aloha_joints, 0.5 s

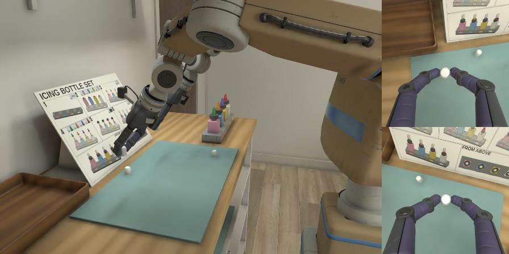R joints 109 2 -121 68 -50 0 -121, 601 -83 140, 53 11 -84, 22 -98 0, 15, tips 0 -15 146, 0 16 146. L joints 109 11 -115 77 -56 -9 -119, 594 139 141, 55 -6 -83, -11 -99 0, 15, tips 0 15 146, 0 -16 146. Torso joints 465. Base. Camera 222 762 425, 28 -91 -30, -95 -30 0
[1.896, 0.194, -2.015, 1.350, -0.972, -0.153, -2.071, 0.12, 0.000, 0.015, 0.146, 0.000, -0.016, 0.146, 1.910, 0.029, -2.105, 1.188, -0.872, -0.007, -2.115, 0.12, 0.000, -0.015, 0.146, 0.000, 0.016, 0.146, 0.465, 0.000, 0.000, 0.000]

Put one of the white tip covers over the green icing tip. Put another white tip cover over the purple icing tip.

[1.997, 0.183, -1.939, 1.485, -1.072, -0.120, -1.989, 0.00, 0.000, 0.011, 0.144, 0.000, -0.009, 0.144, 1.951, -0.061, -2.126, 0.955, -0.841, 0.202, -2.292, 0.00, 0.000, -0.010, 0.144, 0.000, 0.009, 0.144, 0.465, 0.000, 0.000, 0.000]
